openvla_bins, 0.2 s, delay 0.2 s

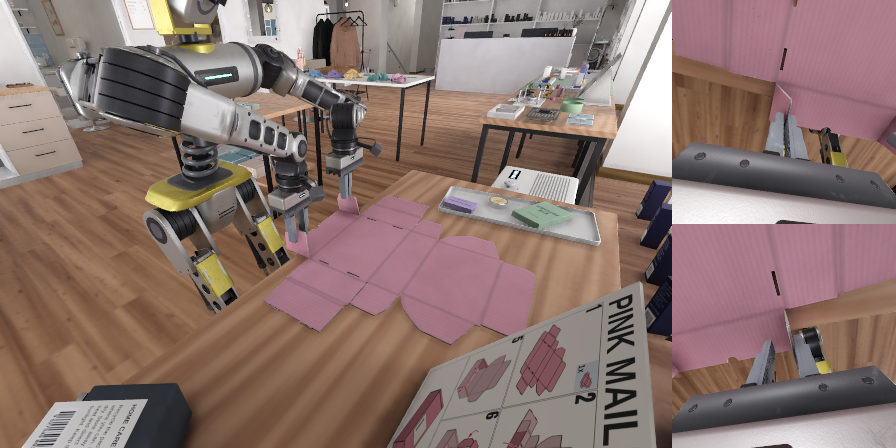R -89 22 728, 3 85 52, -57 45 -69, 28. L 28 -85 860, 4 86 52, -57 45 -69, 4. Base. Camera 1231, -3 -85 -52

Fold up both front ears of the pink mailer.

130 136 137 128 128 128 64 128 128 128 128 128 128 0 128 128 128
